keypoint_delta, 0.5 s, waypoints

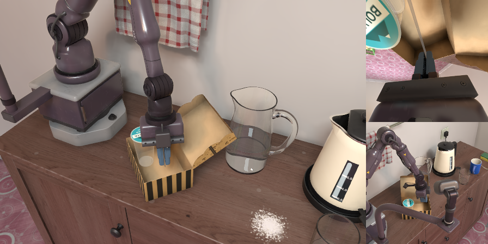R -47 544 545, 3 99 -16, 99 -1 13, 3. Camera 1442, 0 63 78, 100 0 0

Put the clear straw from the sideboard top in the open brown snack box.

R498545499496500500505500501
